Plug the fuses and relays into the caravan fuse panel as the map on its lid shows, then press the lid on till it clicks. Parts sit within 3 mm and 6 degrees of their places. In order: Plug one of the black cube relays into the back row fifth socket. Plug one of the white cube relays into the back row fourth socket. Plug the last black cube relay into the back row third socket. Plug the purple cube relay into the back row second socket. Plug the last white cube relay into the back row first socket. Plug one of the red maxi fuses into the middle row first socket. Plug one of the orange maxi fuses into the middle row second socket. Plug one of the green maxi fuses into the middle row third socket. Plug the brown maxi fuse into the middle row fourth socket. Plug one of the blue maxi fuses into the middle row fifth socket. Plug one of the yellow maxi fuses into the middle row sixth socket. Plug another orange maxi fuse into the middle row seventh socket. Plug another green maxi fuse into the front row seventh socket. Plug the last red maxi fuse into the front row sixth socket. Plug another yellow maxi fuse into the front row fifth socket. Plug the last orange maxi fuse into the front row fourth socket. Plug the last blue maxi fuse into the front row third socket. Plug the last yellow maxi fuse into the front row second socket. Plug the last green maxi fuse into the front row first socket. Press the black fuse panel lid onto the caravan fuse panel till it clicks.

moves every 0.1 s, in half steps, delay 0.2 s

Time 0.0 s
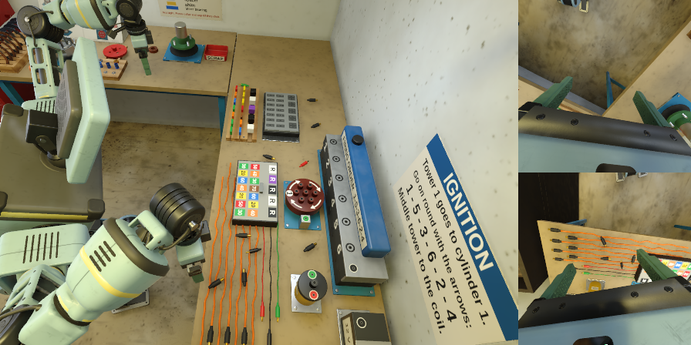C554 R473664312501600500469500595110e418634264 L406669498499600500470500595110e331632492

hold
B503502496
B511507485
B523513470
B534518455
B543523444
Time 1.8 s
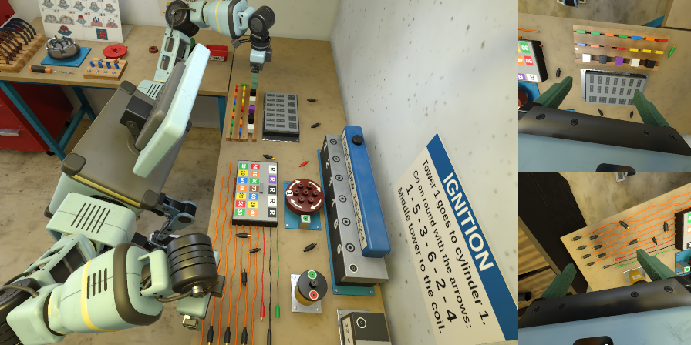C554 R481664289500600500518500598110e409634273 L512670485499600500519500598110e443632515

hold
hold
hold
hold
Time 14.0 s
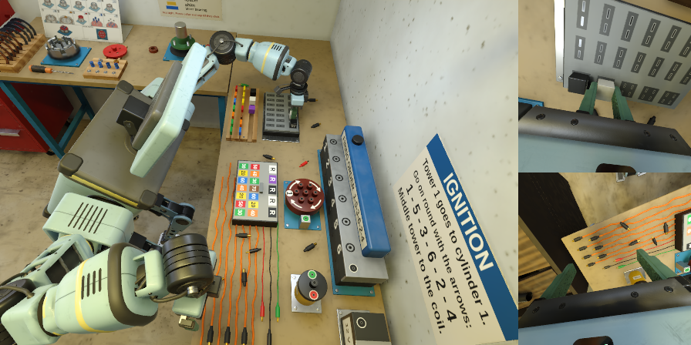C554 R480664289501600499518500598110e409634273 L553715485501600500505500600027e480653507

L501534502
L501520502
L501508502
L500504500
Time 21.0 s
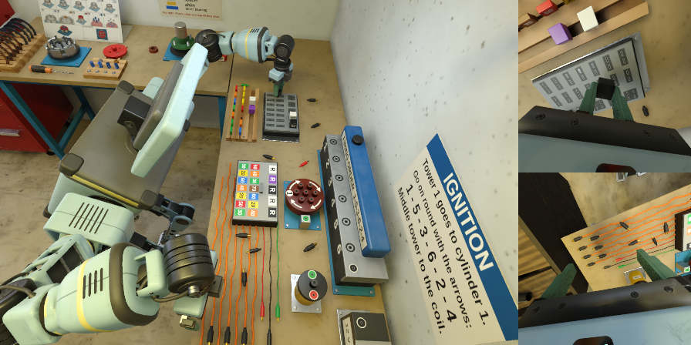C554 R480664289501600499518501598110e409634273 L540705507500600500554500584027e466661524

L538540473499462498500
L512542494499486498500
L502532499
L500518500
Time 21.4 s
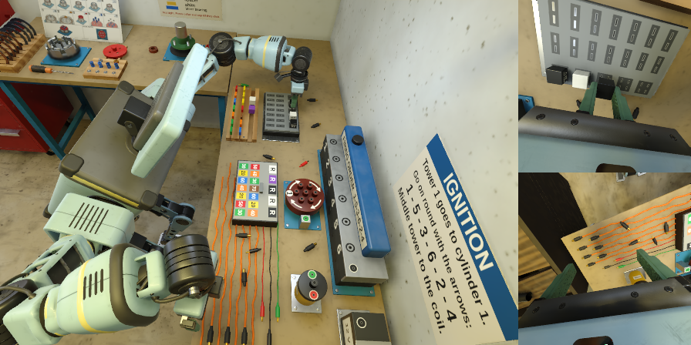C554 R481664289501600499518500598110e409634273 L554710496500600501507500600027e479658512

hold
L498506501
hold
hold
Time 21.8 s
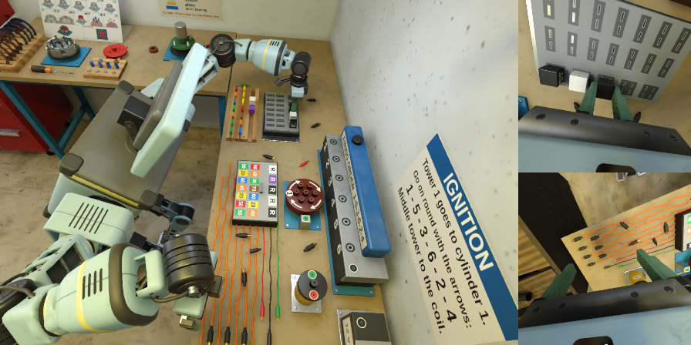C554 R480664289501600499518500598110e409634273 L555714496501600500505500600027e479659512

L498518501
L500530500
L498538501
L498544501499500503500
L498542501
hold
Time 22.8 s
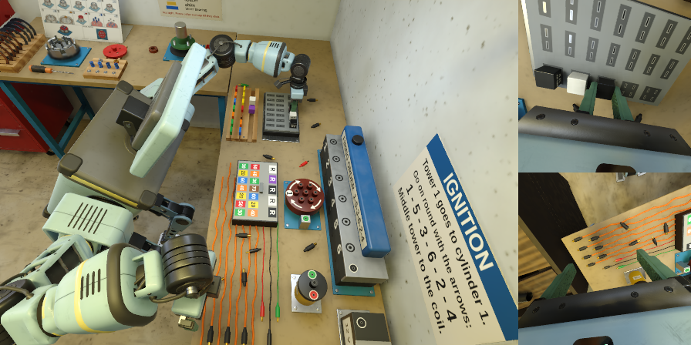C554 R480664289501600500518500598110e409634273 L555716496501600500505500600027e479660513

hold
hold
L500506500499500503510
L498506501499500503506
L498506501500500500500
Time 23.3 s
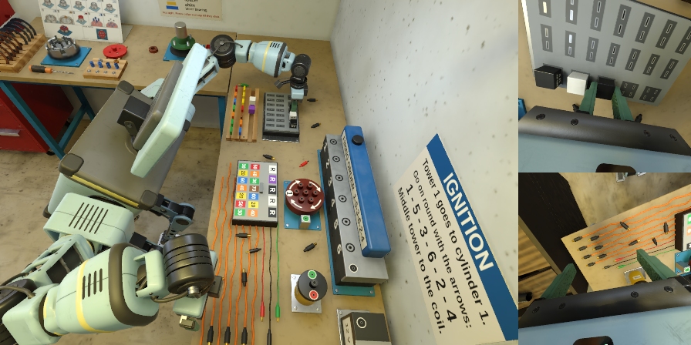C554 R480664289501600499518500598110e409634273 L555716496501600500505500600027e479660513

hold
L500496500
L500480500
L496464500500506500500
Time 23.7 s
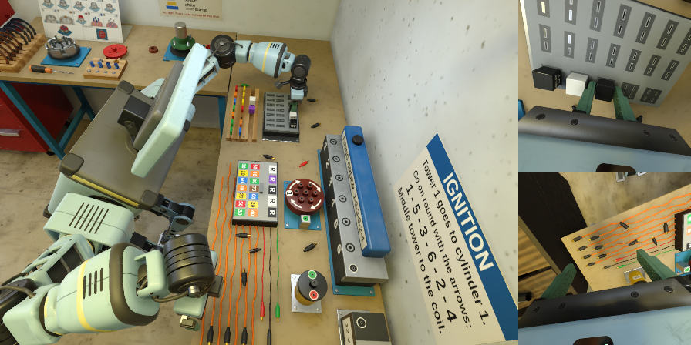C554 R480664289501600499518500598110e409634273 L555717496500600500505500600033e479660513

L464458501500536500500
L428464504500570500503
L404480507500592500500
L397500506501600502500
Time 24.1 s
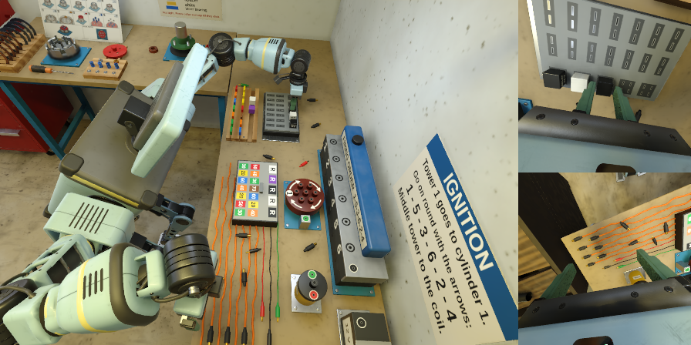C554 R481664289501600499518500598110e409634273 L552711496500600500516500599033e476658514

L395508506501604502500
L395510506501604502500e431568559
L395514506501602502500e440582549
L403520505501596502503
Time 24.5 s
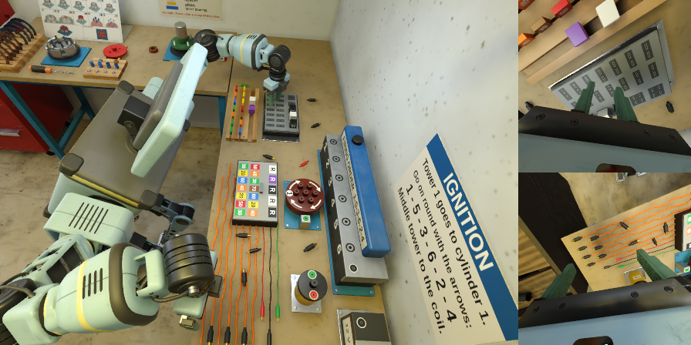C554 R480664289501600500518500598110e409634273 L530709498501600500578499563036e460665529

L432526504501568502500
L464526501499536503500
L484516499499516503500
hold
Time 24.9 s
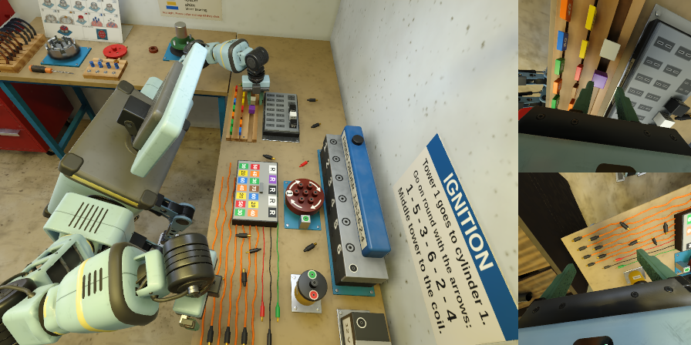C554 R480664290501600499518500598110e409634273 L511713498501600500600499502039e448681538

hold
hold
hold
hold
L501510502
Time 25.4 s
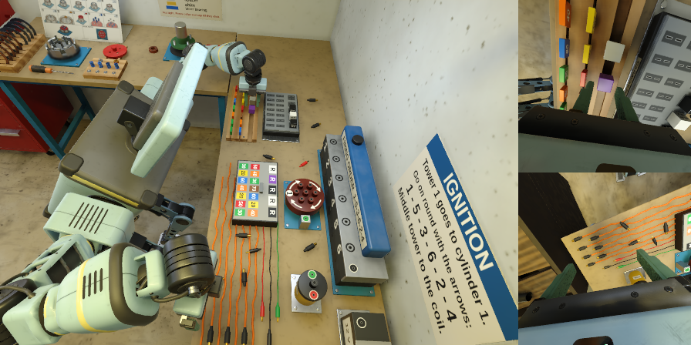C554 R480664289501600499518500598110e409634273 L509715498500600500600500495039e447684538

L501522502
L501528502
L500528500
L500520500
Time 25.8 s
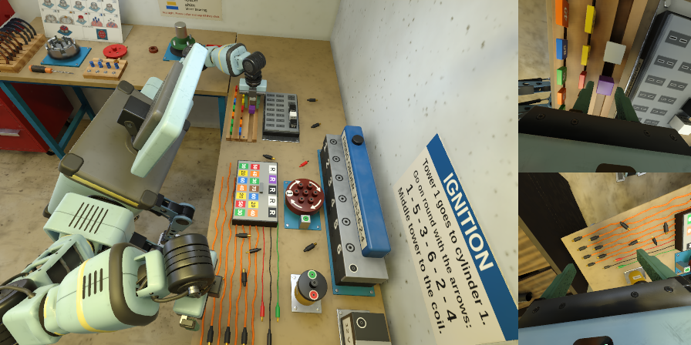C554 R480664289501600499518500598110e409634273 L509718499500600500600500495039e447684538

L500510500500500500461
hold
hold
hold
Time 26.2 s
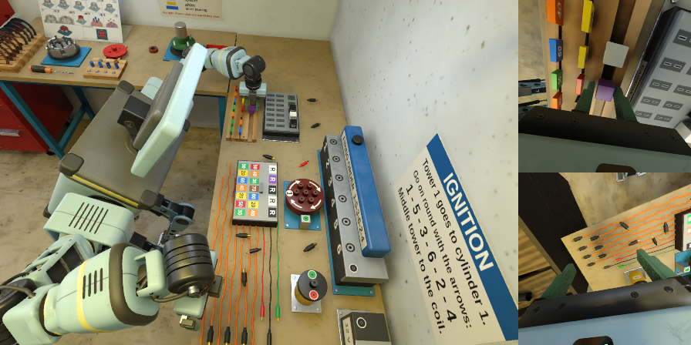C554 R480664289501600499518500598110e409634273 L509721499500600500600500495028e446686539

L500498500
L500484500
L504466500500498500500
L517440502500484500500
L532422506500466500500
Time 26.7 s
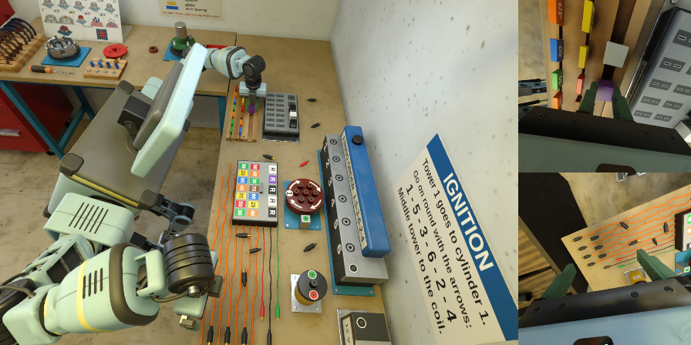C554 R480664289501600499518500598110e409634273 L509720499500600500600500495027e446686539

L560438511500440500500
L585468516500418500500
L598488519500408500500
L598498519502406499500
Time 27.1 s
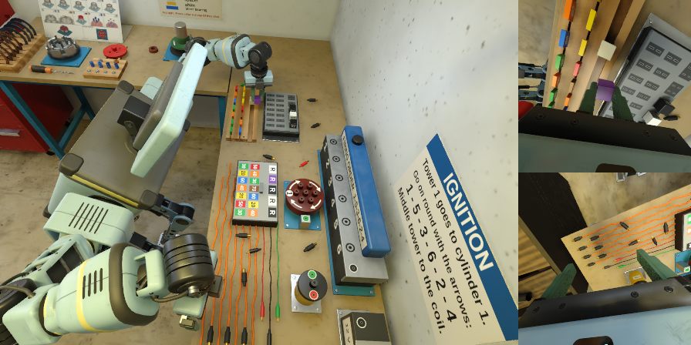C554 R480664289501600499518500598110e409634273 L516706500500600500598500521027e452674535

L598500519502404499500
L596502520501406497500e566470445
L596512520501408497500
L586524518499416498500
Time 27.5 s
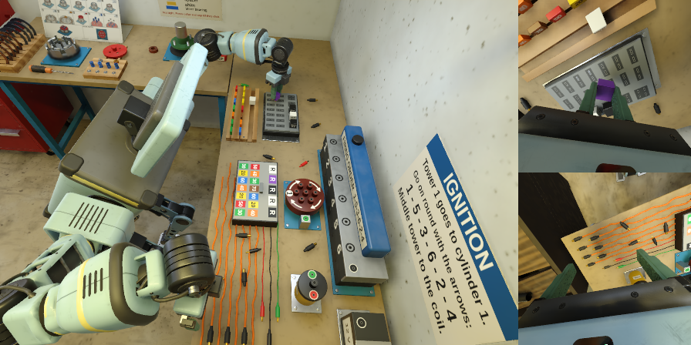C554 R480664289501600499518501598110e409634273 L537705504499600500561501579027e464661525

L556536512499444498500
L523542506502476499500
L506536503
L501524502
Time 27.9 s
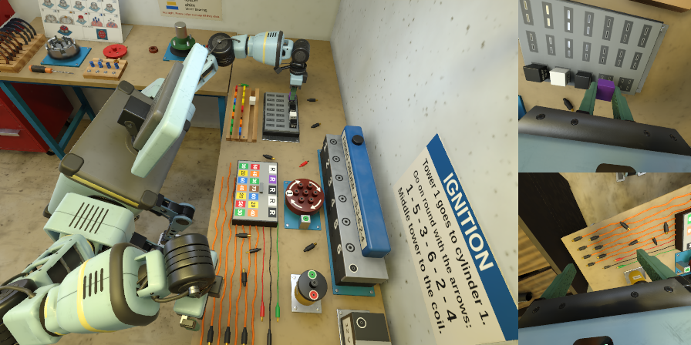C554 R481664289501600499518500598110e409634273 L554709507500600499508501600027e478660514

L500514500
hold
hold
L500518500
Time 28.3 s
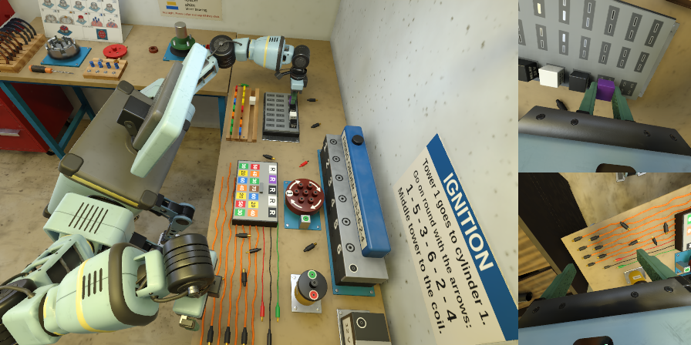C554 R480664289501600499518500598110e409634273 L555714508500600500505500600027e478661514

L500530500
L500540500
L501544502498500501500
L501546502
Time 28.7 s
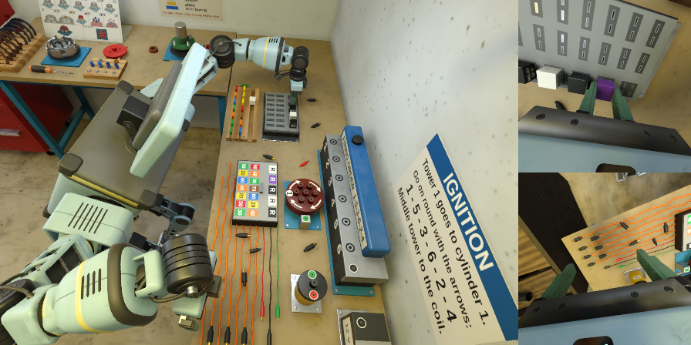C554 R480664289501600500518500598110e409634273 L555715508501600501505499600027e478662514

L501536502
L501522502
L500508500
L502506499
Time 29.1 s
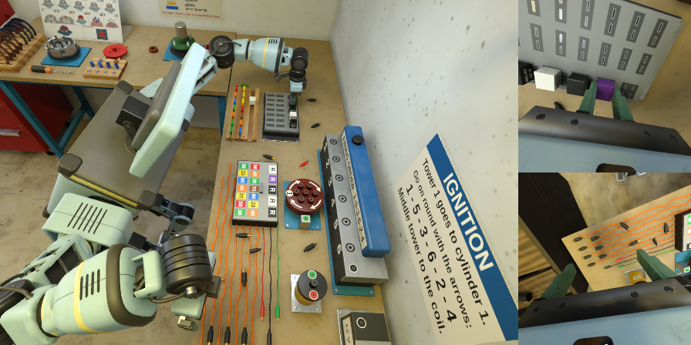C554 R480664289501600500518500598110e409634273 L555716508501600500505499600027e478662515

hold
hold
hold
L502506499500500500510
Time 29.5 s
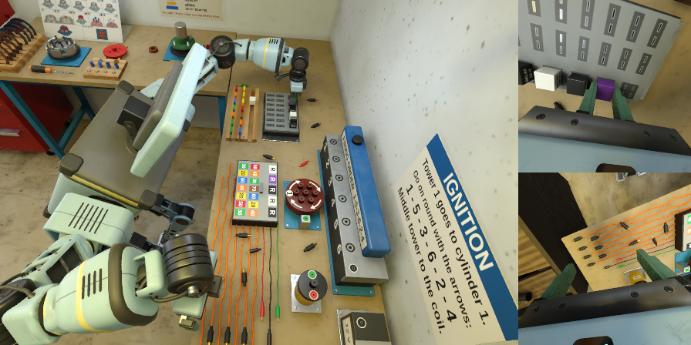C554 R480664289501600499518500598110e409634273 L555716508500600500505500600027e478662515

L502506499500500500506
L500504500
hold
L498496501
L500482500
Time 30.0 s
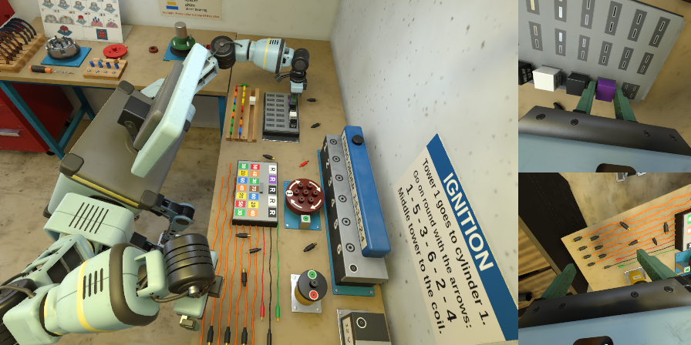C554 R480664289501600499518500598110e409634273 L555717508500600500505500600033e478662515

L496464500500506500500
L463458503500536500500
L429464510500570500503
L405482516500592500500
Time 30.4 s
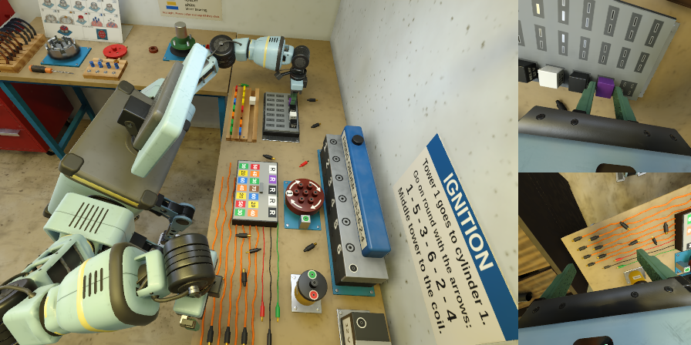C554 R480664289501600499518500598110e409634273 L555713508500600500507500600033e478661514

L397500515501600502500
L395508514501606502500
L394510513499606503500
L396516514499602503500
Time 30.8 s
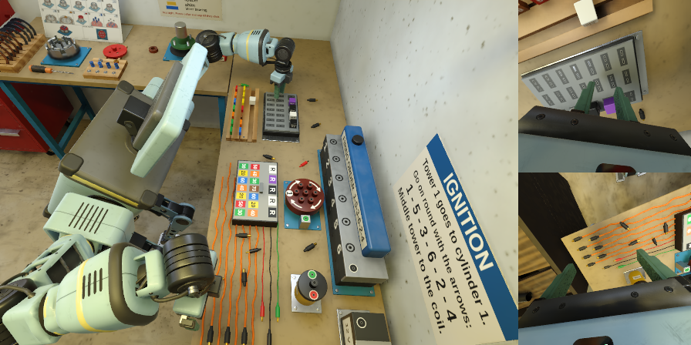C554 R480664289501600500518500598110e409634273 L536708510501600500564499577036e462665528

L405522513501594502503
L434524507501566502500
L463524503501538502500
L486516503
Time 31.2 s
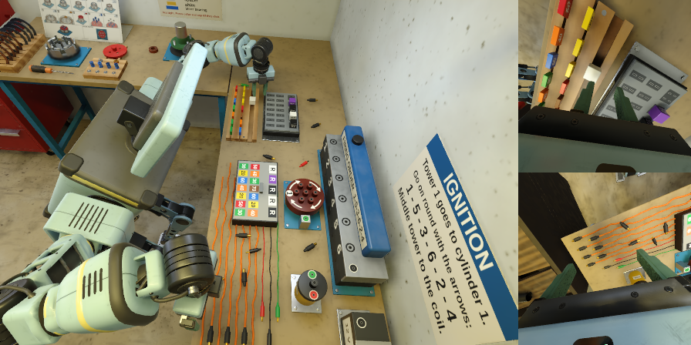C554 R480664289501600500518500598110e409634273 L515711513501600500599499512039e447683538

hold
L498500501
hold
L500502500
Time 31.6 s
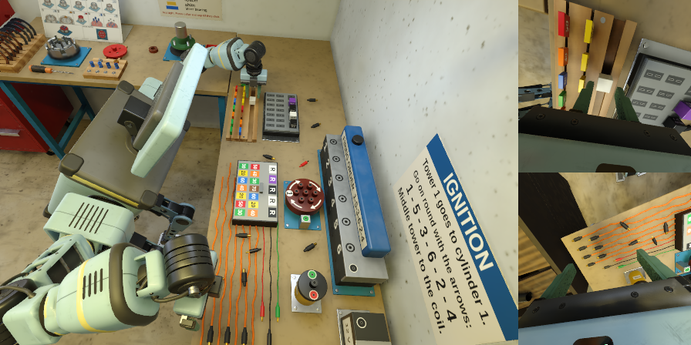C554 R480664289501600499518500598110e409634273 L510715513500600500600500495039e444690539

L500510500
L498520501
L499526503
L498528501
L500520500
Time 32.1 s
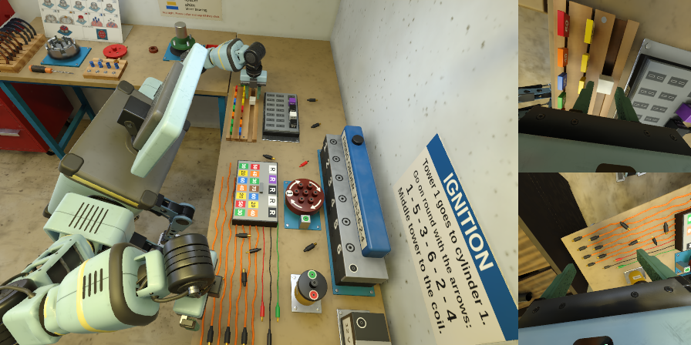C554 R480664289501600499518500598110e409634273 L509717513500600500600500496039e443691540

L500510500500502500461
L500504500
hold
hold
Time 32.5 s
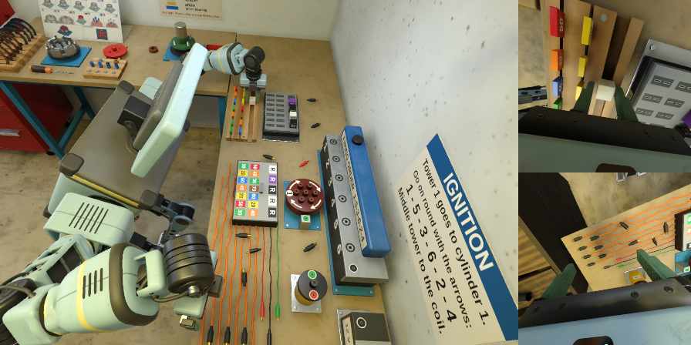C554 R480664289501600499518500598110e409634273 L509721514500600500600500495030e442694540

L500500500
L500486500
L503468501500496500500
L516440501500484500500
L533422503500468500500
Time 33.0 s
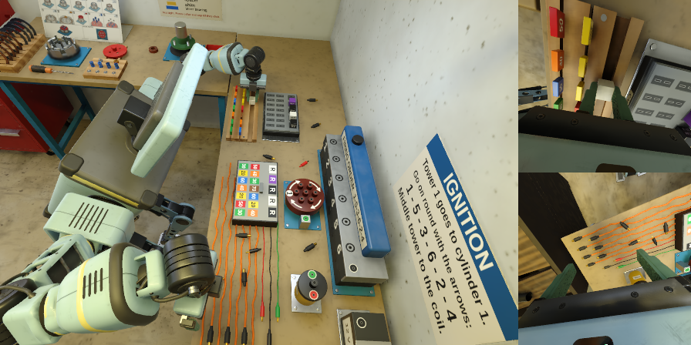C554 R480664289501600499518500598110e409634273 L509720514500600500600500495027e442693540

L562436506500442500500e542414480
L584468510500418500500e552418470
L596490511500408500500
L597496513501406497500
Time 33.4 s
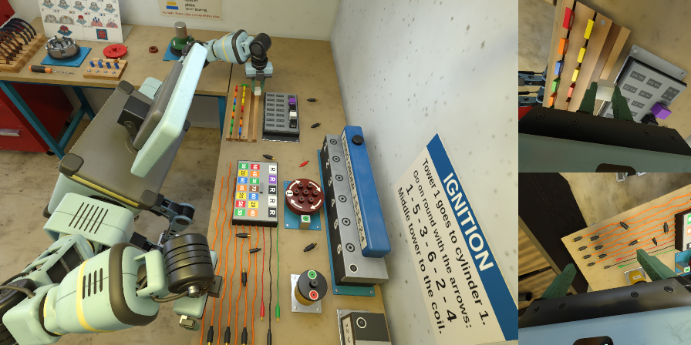C554 R480664289501600499518500598110e409634273 L517706515500600500598500520027e449679537

L597500513501406497500
L596502511501406497500
L594510512502408499500
L587522511500416500500
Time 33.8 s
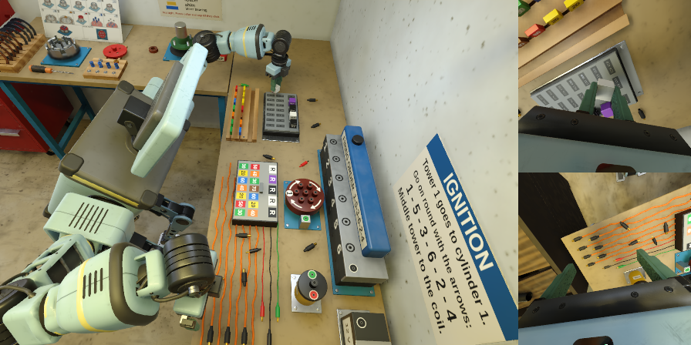C554 R480664289501600499518501598110e409634273 L538705517499600500562501579027e463664527

L558534508499444498500
L525542505501474497500
L505536504
L499524503
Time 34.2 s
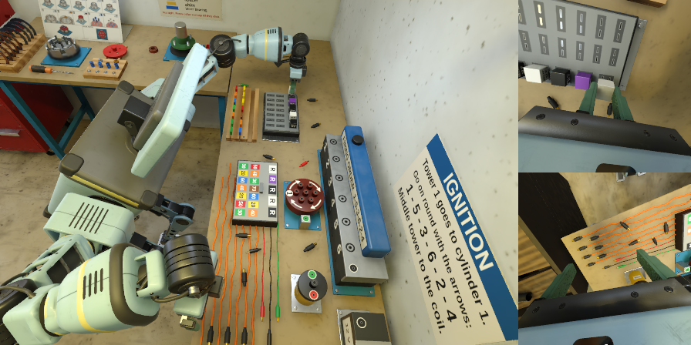C554 R481664289501600499518500598110e409634273 L555709519499600499509501600027e479661514

L500514500
hold
hold
L501520502
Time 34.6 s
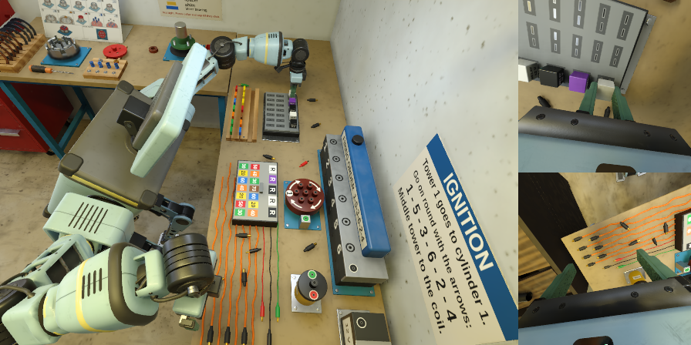C554 R480664289501600499518500598110e409634273 L555714519500600500505500600027e479663515

L500532500
L501540502
L501546502
L501544502
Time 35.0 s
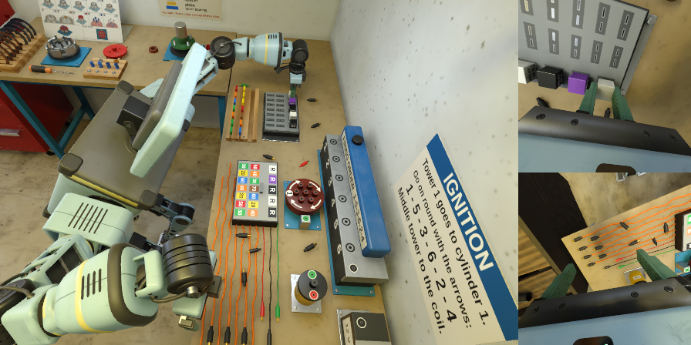C554 R480664289501600500518500598110e409634273 L555715519501600501505499600027e478663515

L503538501
L503524501
L501512502
L501508502
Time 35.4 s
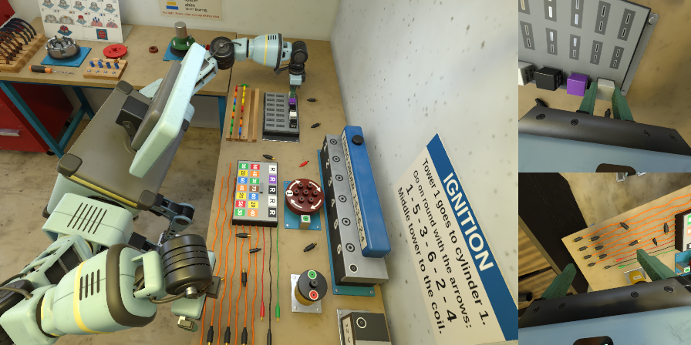C554 R480664289501600500518500598110e409634273 L555716519501600500505499600027e479664515

hold
hold
L502508499
L502508499500500500510
L502508499500500500506
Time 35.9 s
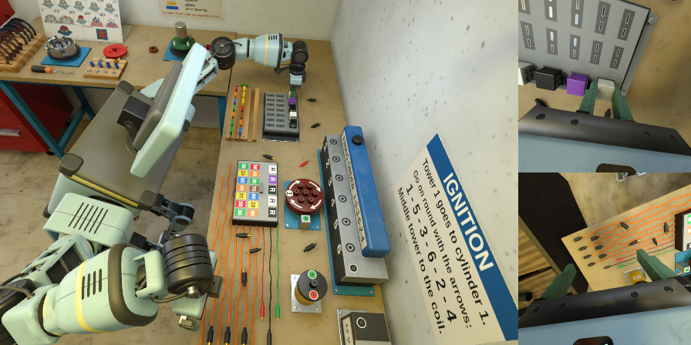C554 R480664289501600500518500598110e409634273 L555716519500600500505500600027e479664515

L501500502
L498482501
L492466502500504500500
L462458509500526500500
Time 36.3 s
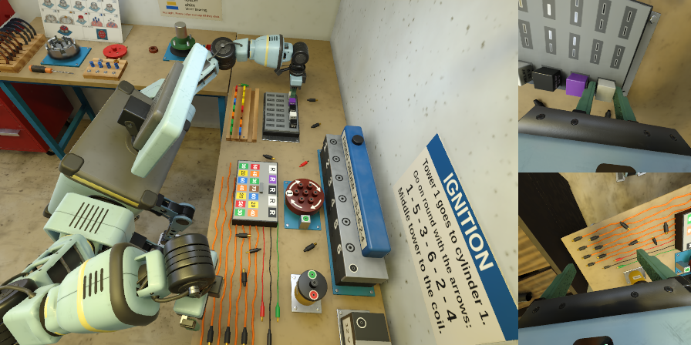C554 R480664289501600499518500598110e409634273 L556717519500600500505500600033e479664515

L426460518498550501500
L394476526498572501500
L375498529501586502493
L367508531501592502500
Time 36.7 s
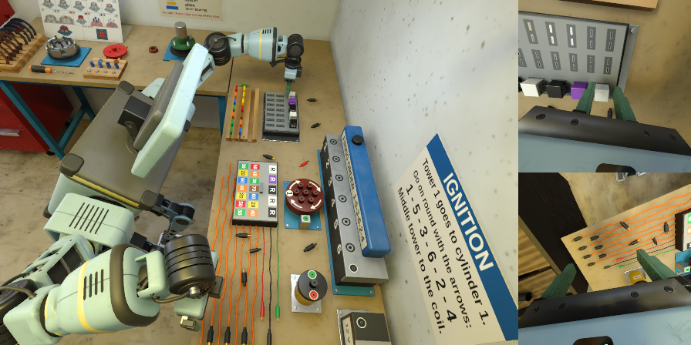C554 R481664289501600500518500598110e409634273 L547709521500600500524500597033e470662521

L377508528501586502500
L421506517499554503500
L473504505499518503500
hold
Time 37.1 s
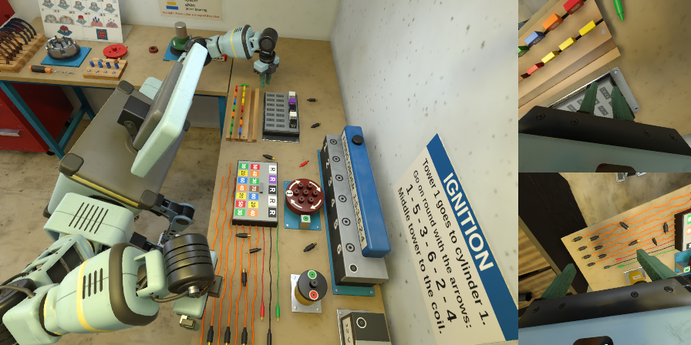C554 R480664289501600500518500598110e409634273 L520709527501600500578499562026e448680538

hold
Re498500501 L499500503e496488500
L499500503500500500500e496488500
Le496488500
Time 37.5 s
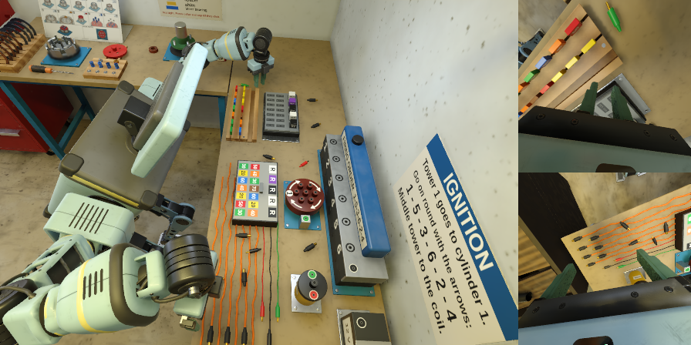C554 R480664289501600500518500598110e409634273 L517709528500600500583500556026e446683538

Le496486500
L500500500e491482500
Le493478499
Le492468497
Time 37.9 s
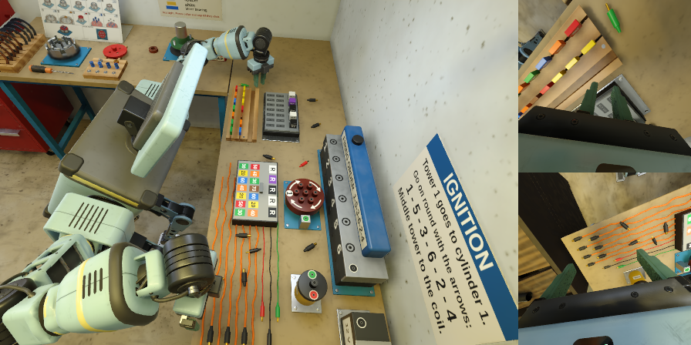C554 R480664289501600499518500598110e409633273 L517709528500600500583500556026e445680538

Le489462497
Le488460495
Le486452491
Le487446489
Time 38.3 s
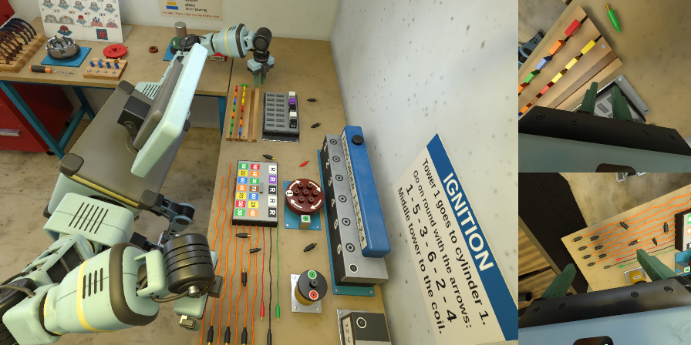C554 R480664289501600499518500598110e409634273 L517709528500600500583500556026e443674538

L500498500e490444485
L498498501500502500497e491444482
L476500506500518500500e469456489
L444502514502538499500e439464496
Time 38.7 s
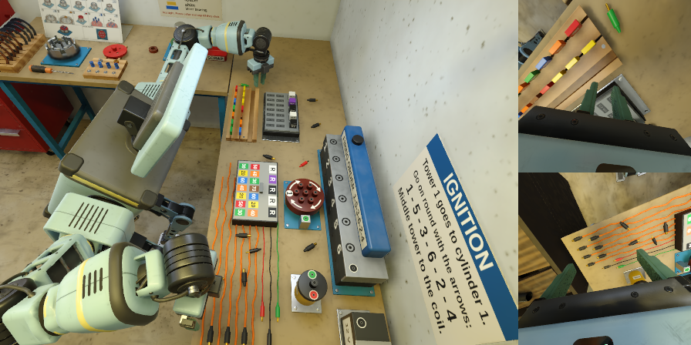C554 R480664289501600499518500598110e409634274 L517709528500600500583500556024e440660534

L423504518500552500500e422462493
L414508520500558500500e415468493
L410518522500562500500e410486495
L422526518500554500500
